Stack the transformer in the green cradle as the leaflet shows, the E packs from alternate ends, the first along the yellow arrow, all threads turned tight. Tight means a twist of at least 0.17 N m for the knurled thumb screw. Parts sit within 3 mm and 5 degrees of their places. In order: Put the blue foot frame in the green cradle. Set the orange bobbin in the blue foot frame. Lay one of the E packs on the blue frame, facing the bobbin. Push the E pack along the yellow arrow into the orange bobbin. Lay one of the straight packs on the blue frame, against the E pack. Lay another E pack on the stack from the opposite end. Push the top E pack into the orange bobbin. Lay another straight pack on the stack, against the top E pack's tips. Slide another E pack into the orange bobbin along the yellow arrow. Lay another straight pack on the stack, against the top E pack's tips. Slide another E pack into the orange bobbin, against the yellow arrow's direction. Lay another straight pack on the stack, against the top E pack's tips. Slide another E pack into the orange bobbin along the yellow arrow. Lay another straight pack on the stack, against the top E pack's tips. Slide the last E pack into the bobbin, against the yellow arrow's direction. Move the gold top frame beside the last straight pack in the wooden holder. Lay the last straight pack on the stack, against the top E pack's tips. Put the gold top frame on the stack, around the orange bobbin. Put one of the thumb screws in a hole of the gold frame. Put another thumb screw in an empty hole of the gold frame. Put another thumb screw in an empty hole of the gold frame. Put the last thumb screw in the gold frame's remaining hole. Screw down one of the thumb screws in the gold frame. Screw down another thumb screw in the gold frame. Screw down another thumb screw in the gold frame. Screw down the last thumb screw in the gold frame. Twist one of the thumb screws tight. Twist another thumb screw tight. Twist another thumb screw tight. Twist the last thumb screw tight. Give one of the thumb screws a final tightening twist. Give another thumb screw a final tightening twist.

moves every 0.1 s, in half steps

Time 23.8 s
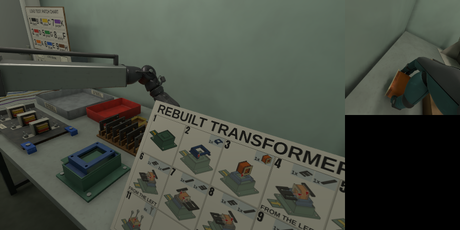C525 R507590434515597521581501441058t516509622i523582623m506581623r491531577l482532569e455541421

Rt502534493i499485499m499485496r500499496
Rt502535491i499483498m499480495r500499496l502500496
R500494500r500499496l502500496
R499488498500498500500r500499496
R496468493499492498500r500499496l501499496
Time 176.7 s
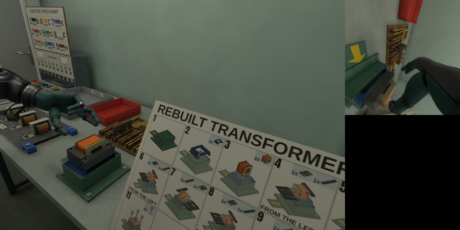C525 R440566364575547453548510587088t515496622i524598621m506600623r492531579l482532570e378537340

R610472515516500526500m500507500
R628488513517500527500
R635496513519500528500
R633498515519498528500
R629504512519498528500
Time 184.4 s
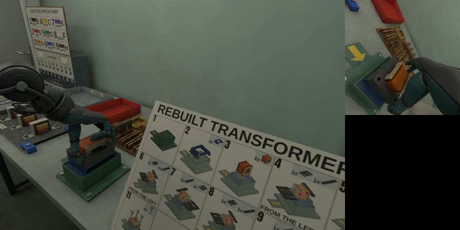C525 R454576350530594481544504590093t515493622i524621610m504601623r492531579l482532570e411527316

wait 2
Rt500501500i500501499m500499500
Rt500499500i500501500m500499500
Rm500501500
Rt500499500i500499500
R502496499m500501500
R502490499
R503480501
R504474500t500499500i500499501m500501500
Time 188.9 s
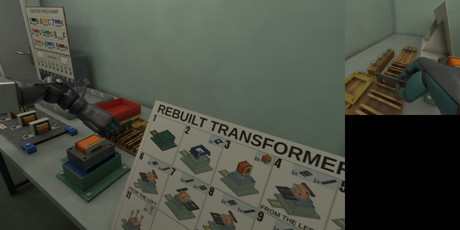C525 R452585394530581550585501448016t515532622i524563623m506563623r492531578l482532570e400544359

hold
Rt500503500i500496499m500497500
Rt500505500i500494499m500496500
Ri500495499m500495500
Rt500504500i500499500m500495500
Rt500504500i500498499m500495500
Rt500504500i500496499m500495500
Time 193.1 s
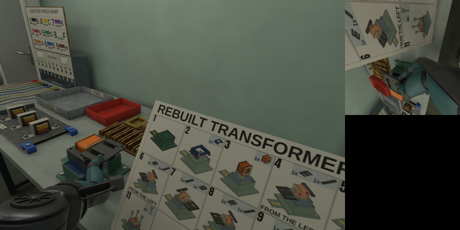C525 R463572333475488596517597516000t517540622i523557622m508552623r493529564l483531557e443548273

hold
R499502503501504494500
R497504502501506490500
R494508501502510485500
R495510503504516479500
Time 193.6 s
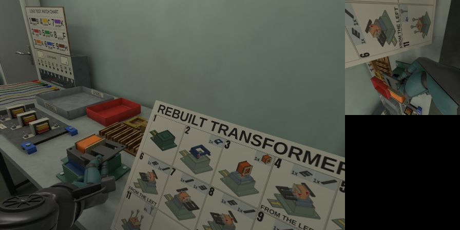C525 R462573333479488597524596517000t516540622i523557622m508552623r493529564l483531557e438549273

R493508504504512483500
R495506503502506492500
R499504503501504497500
hold
hold
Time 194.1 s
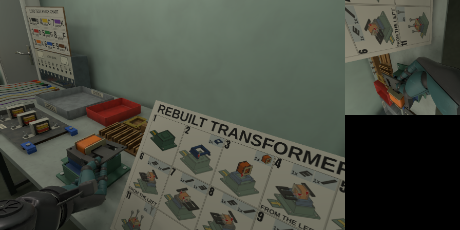C525 R462574333485488598533593516000t516540622i523557622m508552623r493529564l483531557e433551273

R498500504
R495500503501502502500
R493502504501504502500
R493502507t497527486i499494498
R495500508
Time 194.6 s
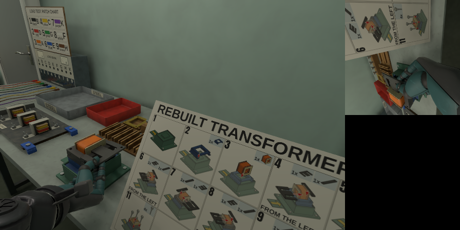C525 R460575334487488598533593516000t516540622i523557622m508552623r493529564l483531557e430551273

R496500505
hold
hold
hold
R499502503502500503500
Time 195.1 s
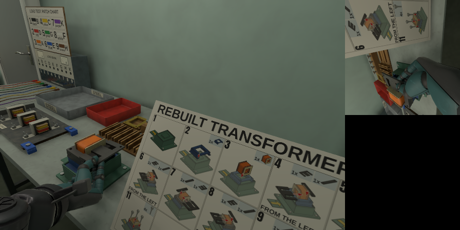C525 R460575334487487598532593516000t516540622i523557622m508552623r493529564l483531557e430551274

R499502503503500505500
R496504505504498507500
R493506507505498509500
R491506508504500507500
R489504509503500505500
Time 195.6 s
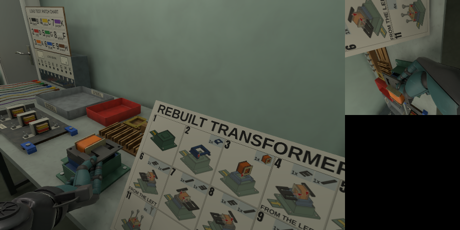C525 R458576336487483598526594520000t516540622i523557622m508552623r493529564l483531557e430553274

R489502509
R493502507
R496500505
hold
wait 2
Rt498514494i500497499m498493496
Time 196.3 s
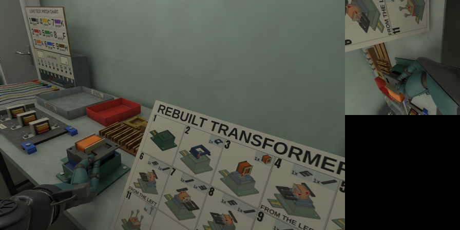C525 R456576337487482598525595520000t516540622i523557622m508552623r493529564l483531557e428554275

Rt501500500i500499500m500499500r500500501
Rt500499500i500501500m500501500r500501500
Rr500500499
Rt499500499i500501500m500501499r500500499
Rt499500499i500501500m500501499
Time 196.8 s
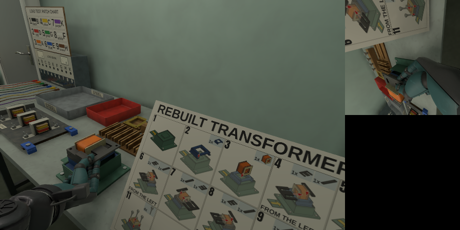C525 R456576337487482598525595521004t517537623i523559622m508554623r493529564l483531557e428554275

Rt499495499i500505501m501505499r500500501
Rt499491500i500510501m500512500r499501504l499501504
Rt499490500i500513501m500514500r499501506l499500506
Rt499490500i500515501m498513501l500500510
Rt500490500i500511500m498510501r500499507l500500506
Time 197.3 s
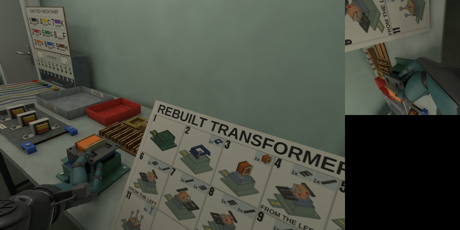C525 R456576337487482598525595521031t515526622i524574624m508570623r492530571l482531564e428554275

Rt500489500i500509500m498510501r500500506
Rt500489500i500509499m499511500r500500505l500501502
Rt500488500i500510500m500511500r499502504l500501505
Rt500492500i500507500
Ri500502500
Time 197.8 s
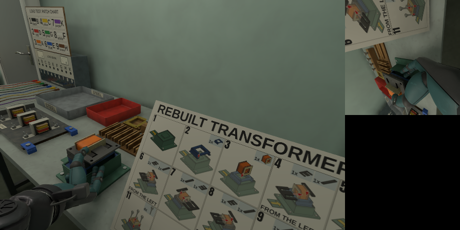C525 R456576337487482598525595521059t515511622i524587623m507584623r491531578l482532570e428554275

hold
Ri500498500
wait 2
R502500496
R504500491
R508500483499498498500
R514498473498496497500
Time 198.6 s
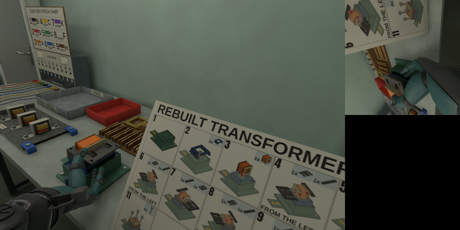C525 R457576334486483598526594521060t515510622i524585623m507585623r491532579l482532570e429554273

R517492473494488483500
R518484487487472463500
R517474501480458444500
R514466515475448429500
R510462524474440422500
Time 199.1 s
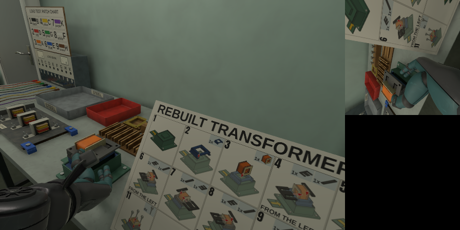C525 R460571331455509589557580520060t515510622i524585623m507585623r491532579l482532570e439544273

R510462527472436423500
R508468533470434424500
R505476539468434428500
R503486540468434428500
R508498535471434426500
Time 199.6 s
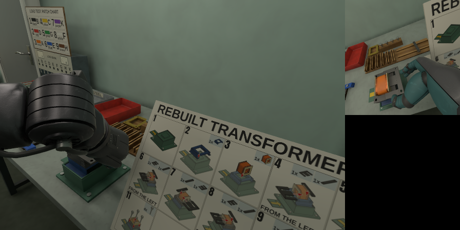C525 R461566339441570540579537549060t515510622i524585623m507585623r491532579l482532570e446524292

R514514527479440428500
R523536514489448432500
R522540505497460445500
R513532502500478469500
R506518501501492486500
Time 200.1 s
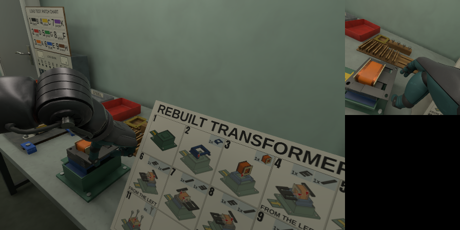C525 R467574341477597513563504578060t515510622i524585623m507585623r491532579l482532570e441526299

R503508501
hold
hold
R501500502
R499500503
R496500505500498500500
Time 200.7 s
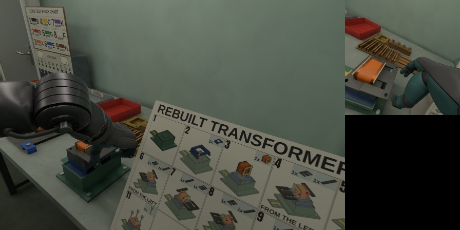C525 R467575341480597513562503578060t515510622i524585623m507585623r491532579l482532570e440527299

R491500508
R486500511
R484500512
R484498512
R486496511
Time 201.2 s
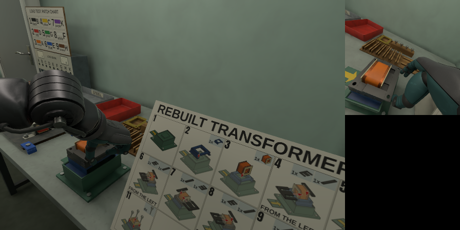C525 R463574344480597513561502579060t515510622i524585623m507585623r491532579l482532570e437527301

R489498509
R494500506
hold
hold
R498500501
hold
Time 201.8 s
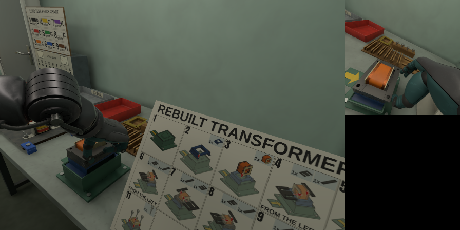C525 R461574345479597513561502579060t515510622i524585623m507585623r491532579l482532570e435527302

R498500504
R496500505
R496500505
R498502504500498500500
R498502504
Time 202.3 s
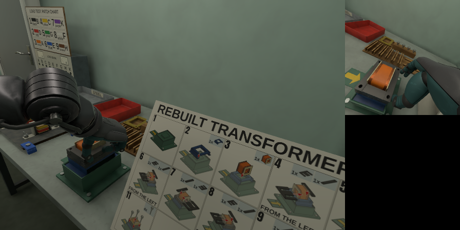C525 R460574346479597513561502579060t515510622i524585623m507585623r491532579l482532570e435527303

hold
R499500503
hold
hold
R504490500t500498500i500502500m500502500
R511480498499500498500t500494500i500505500m500506500
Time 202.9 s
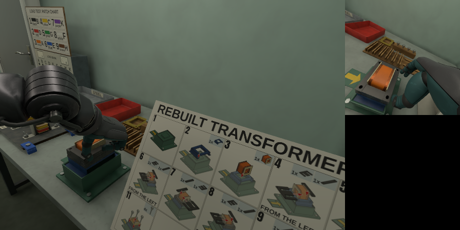C525 R461573346480597513561502579061t515509622i524586623m507586623r491532579l482532570e435526303

R529478506495498491500t500491500i500508499m500509500
R548484517488496484500t500489500i500510498m500511500
R568506531480494475500t500489500i500511498m500511500
R583530543475490466500t500489500i500511497m500511500
R591542550472490461500t500491500m500508500
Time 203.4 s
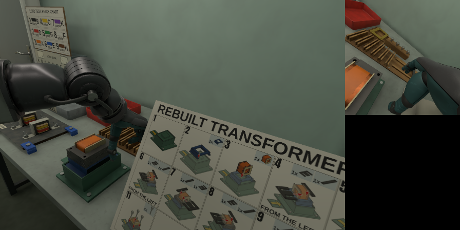C525 R479574352501600495556503583093t515494622i524601620m507602623r491532579l482532570e443524314

R592546551473490460500
R593546549473488460500
R594546546474488462500
R592544542478486464500
R587540538480486468500
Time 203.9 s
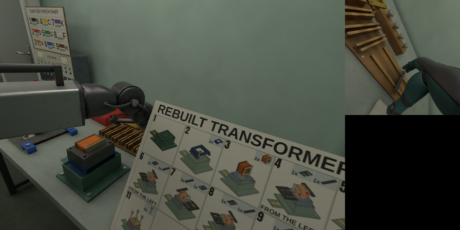C525 R506586364536590475548505588093t515490622i524603619m507604623r491532579l482532570e456536334

R565532526485490476500
R540520515493494485500
R519510507498496492500
hold
hold
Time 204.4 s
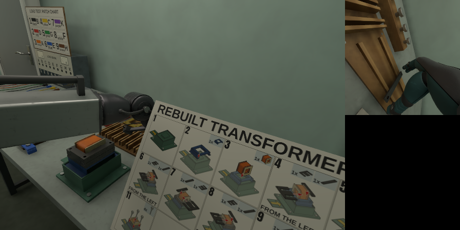C525 R514590367546585472544506589093t515490622i524603619m507604623r491532579l482532570e461542340

hold
Ri499506498
Ri499505498
hold
Ri500504498
Ri500504498
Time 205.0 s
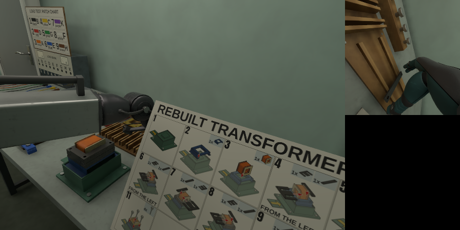C525 R514590367546585472544506589093t515490622i523608617m507604623r491532579l482532570e461542340

Ri500504498
Ri500504498
Ri501504498
Ri501504498
Ri501504498
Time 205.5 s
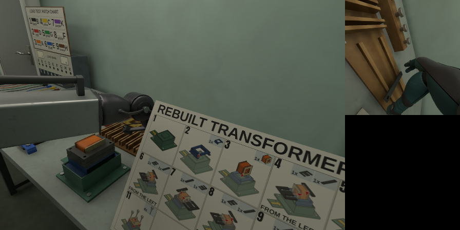C525 R514590367546585472544506589093t515490622i524615614m507604623r491532579l482532570e461542340

Ri500504498
Ri500504498
Ri500502499
R500506500i500502499
R501512502i500502499
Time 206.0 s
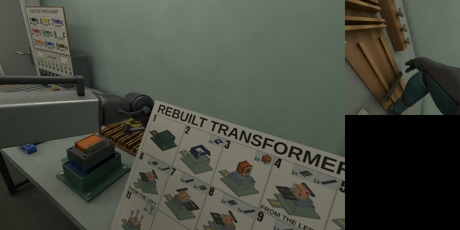C525 R514590367546585472544506589093t515490622i524619611m507604623r491532579l482532570e461543340

R501520502
R500524500i500502499
R500518500i500502499
R500512500
Ri500502499
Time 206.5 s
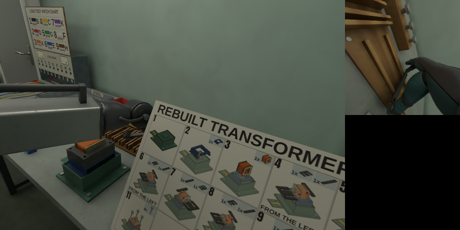C525 R514595367546585472544506589093t515490622i524622610m507604623r491532579l482532570e461547340

Ri500502499
hold
Ri500502499
Rt501502500i500502499m497499500
Rt501503500
Ri500502499
Rt500503500m499499500
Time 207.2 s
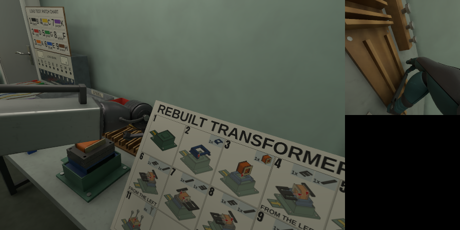C525 R514595367546585472544506589093t515492622i524625607m504604623r491532579l482532570e461547340

Rt500502500i500502499m500499500
Rt500502500i500502499
Rm500499500
Ri500502499
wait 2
R501496502i500501499
R500488500
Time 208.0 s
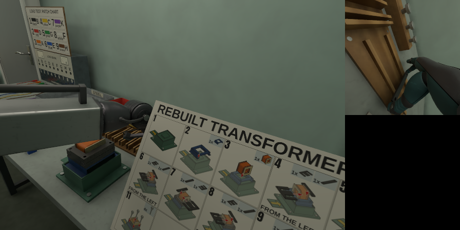C525 R514595367546585472544506589093t516494622i524628605m504603623r491532579l482532570e461547340

R490472499
R480454498m501499500
R466434498m500499500
R456420497m500499500
R449416496m500499500
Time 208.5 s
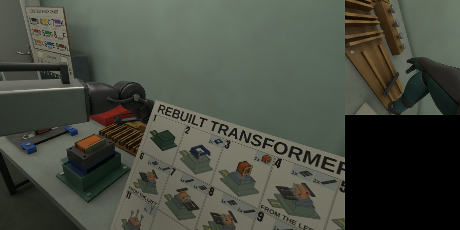C525 R508583367546585472544505589093t516494622i524629604m504602623r491532579l482532570e454534338

R446420496m500499500
R438434494500502500500m500499500
R429452494m500499500
R416474493
R406492492
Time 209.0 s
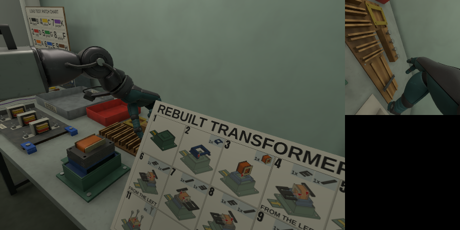C525 R487564365546584472545505589093t516494622i524629604m504601623r491532579l482532570e436521336

R401500492
R401500492
R401500492
R401502492
R401502492
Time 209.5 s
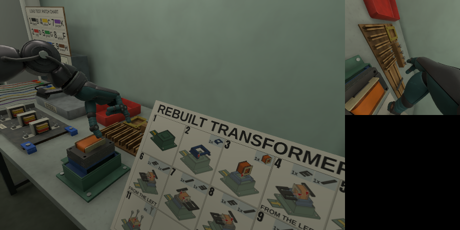C525 R459564362546584472545505589093t516494622i524629604m504601623r491532579l482532570e410521331

R404502493
R413510492
R429520492
R460532492
R490538492
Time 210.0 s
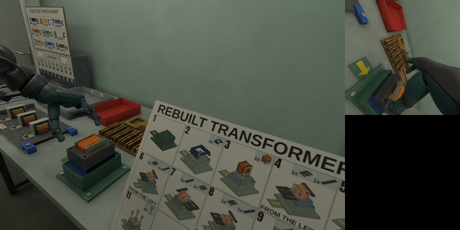C525 R438568360546584472545505589093t516494622i524629604m504601623r491532579l482532570e391524327

R505532492
R509520495
R506510499
hold
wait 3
R503500501
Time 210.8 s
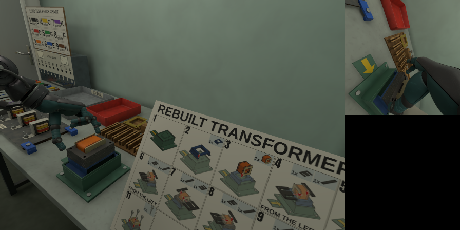C525 R439573358546584472545505589093t516494622i524629604m504601623r491532579l482532570e391528326

R504500500
hold
hold
hold
R503500501497502499500
R506498501496502498500
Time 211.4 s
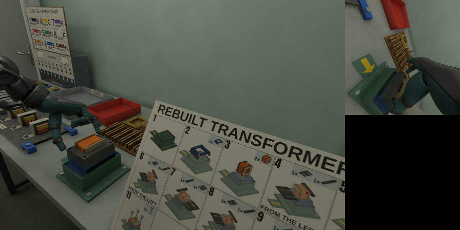C525 R439573358546584471546506589093t516494622i524629604m504601623r491532579l482532570e392528326

R508498502496502498500
R507500500498502497500
R504502500
R503504501
hold
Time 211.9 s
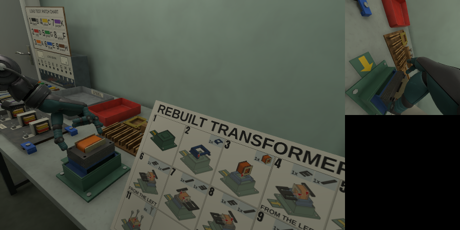C525 R440573358547583469547506588093t516494622i524629604m504601623r491532579l482532570e392528327

hold
hold
Rt499496500i500478514m502505500
hold
hold
R500498500i500490505
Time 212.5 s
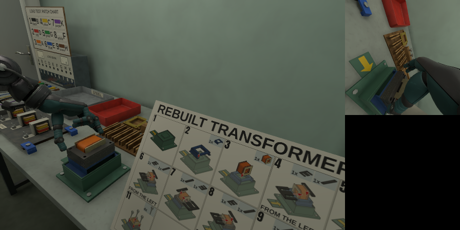C525 R440573358547583469547506588093t515491622i524608617m506605623r491532579l482532570e392529327

R500494500
R501490502
R501482502
R499476503
R499480503
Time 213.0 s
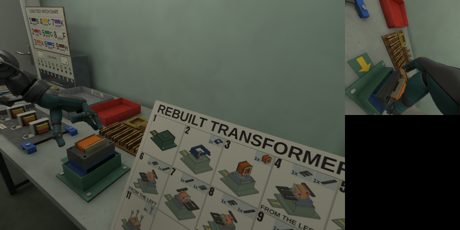C525 R440569358547583469547506588093t515490622i524603619m506605623r491532579l482532570e392525327

R501486502
hold
hold
hold
R507492515502500503500
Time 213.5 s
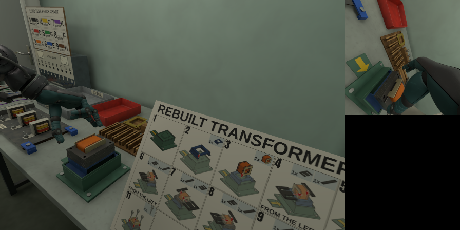C525 R440567359547583469547506588093t515490622i524603619m506605623r491532579l482532570e391524327

R513484532505500504500
R525482564507502507500
R536484593509502511500
R543490612511502514500
R545498620511504514500
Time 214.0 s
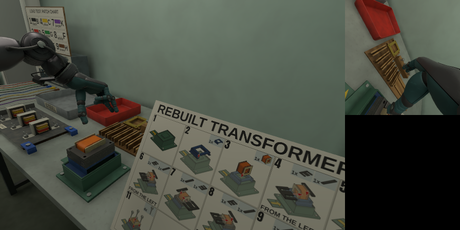C525 R448563382538589475548504588093t515490622i524603619m506605623r491532579l482532570e403519345

R547500623511504514500
R547500623513502513500
R545504620513502513500
R544514614513502513500
R540542600513502513500
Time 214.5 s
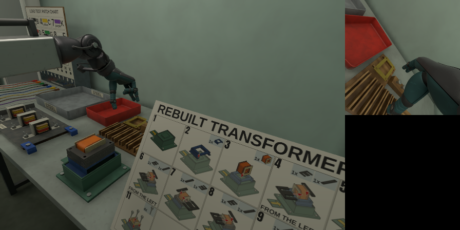C525 R459566415524596483550502586093t515490622i524603619m506605623r491532579l482532570e421517374

R533570585514502515500
R528590569513502513500
R524596558512504512500
R518576541510502508500
R512548523506500506500
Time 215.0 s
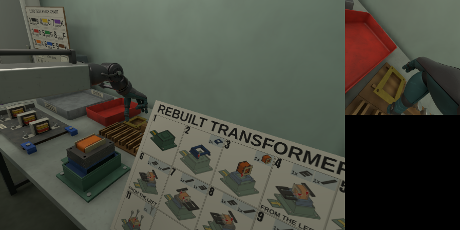C525 R465587432514599491552500585093t515490622i524603619m506605623r491532579l482532570e433535389

R504524510
R501508502
hold
hold
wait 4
R499504498501502502500
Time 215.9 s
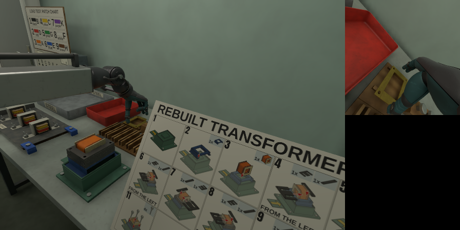C525 R466589432513599492552500585093t515490622i524603619m506605623r491532579l482532570e434538390

R499512498
R500520500
R500524500
R500520500
R500512500
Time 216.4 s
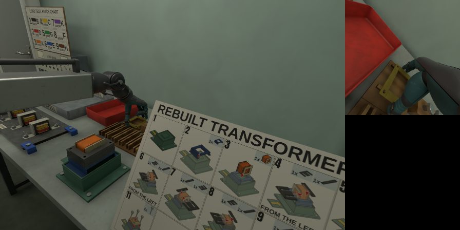C525 R465594432512599492553500585093t515490622i524603619m506605623r491532579l482532570e434542389

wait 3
Rt500503500i500497501m500496500
Rt500505500i500496502m500495500
hold
Rt500499500i500501500m500496500
Rt500503501i499499501m500499500
Rt500509501i499496501m500497500r500499497l501500498
